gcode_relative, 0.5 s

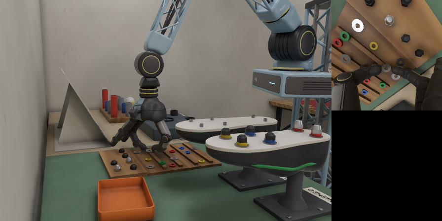R 603 274 21, -1 0 -100, 89 -46 -1, 23, tips 0 -25 158, 30 125 157, 0 22 160, -30 125 157. Camera 526 1162 316, 2 -98 -18, -100 -3 1

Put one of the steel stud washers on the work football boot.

G91 G1 X-0.1 Y-0.1 Z-0.7 A0.0 B0.0 C0.0 S2.0
M100 (thumb) 0.0 4.9 -0.2
M100 (middle) 0.0 -5.1 -0.2
